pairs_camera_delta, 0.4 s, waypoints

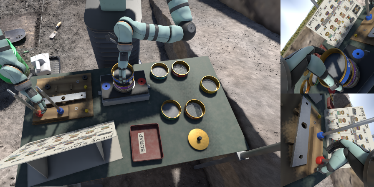R -490 66 834, -24 68 69, 82 52 -23, 55, tips 13 6 104, 17 74 105, 4 73 105. L -83 -101 824, -5 46 89, -1 -89 46, 81, tips 13 20 98, 18 -94 102, 4 -93 103. Base. Camera 1587, 4 -46 -89

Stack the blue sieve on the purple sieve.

R: position x=+0 y=+0 z=+0 thumb thumb_x=+0 thumb_y=+0 thumb_z=+0 index index_x=+0 index_y=+0 index_z=+0 middle middle_x=+0 middle_y=-1 middle_z=+0 | L: position x=+1 y=+6 z=+13 rotation rx=-0.4 ry=-1.2 rz=+0.6 thumb thumb_x=-1 thumb_y=-9 thumb_z=+3 index index_x=-1 index_y=+15 index_z=+4 middle middle_x=+0 middle_y=+5 middle_z=+1 | base forward=+0 left=+0 turn_left=+0.0
